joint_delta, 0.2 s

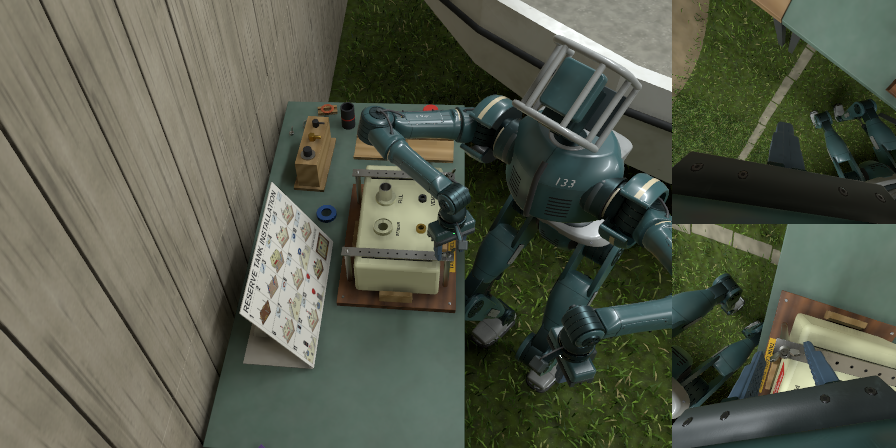R joints 106 36 -97 124 -78 85 17, 339 -97 181, 0 0 -100, 94 -35 0, 54. L joints 120 53 -106 84 -73 100 0, 491 331 291, -1 0 -100, -51 -86 0, 0. Torso joints 307. Base. Camera 1183 524 1593, -39 -50 -78, -73 68 -8

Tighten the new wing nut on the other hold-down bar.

R499496500495500501497500 L500500500500500500500501 B500500500
